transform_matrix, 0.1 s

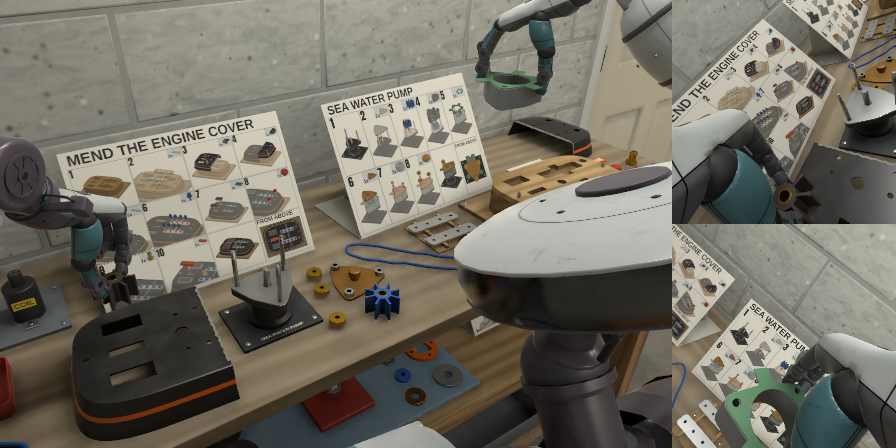R 751 -389 344, 3 2 -100, 91 42 4, 96, tips 21 1 153, 30 117 155, 6 119 155. L 669 370 166, 0 0 -100, -84 54 0, 18, tips 22 -30 153, 23 -83 155, 9 -54 83. Camera -56 305 632, 80 -33 -51, -39 -92 -2
right matrix: -0.423 0.905 0.035 0.751 0.906 0.423 0.017 -0.389 0.001 0.039 -0.999 0.344; gripper: 0.096; thumb: 0.021 0.001 0.153; index: 0.030 0.117 0.155; middle: 0.006 0.119 0.155
left matrix: -0.538 -0.843 -0.003 0.669 -0.843 0.539 -0.001 0.370 0.002 0.002 -1.000 0.166; gripper: 0.018; thumb: 0.022 -0.030 0.153; index: 0.023 -0.083 0.155; middle: 0.009 -0.054 0.083

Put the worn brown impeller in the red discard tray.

right matrix: -0.423 0.906 0.034 0.751 0.906 0.423 0.017 -0.390 0.001 0.038 -0.999 0.345; gripper: 0.082; thumb: 0.021 0.014 0.154; index: 0.029 0.111 0.156; middle: 0.007 0.113 0.155
left matrix: -0.588 -0.809 -0.003 0.667 -0.809 0.588 -0.001 0.423 0.003 0.002 -1.000 0.155; gripper: 0.004; thumb: 0.022 -0.035 0.152; index: 0.024 -0.078 0.154
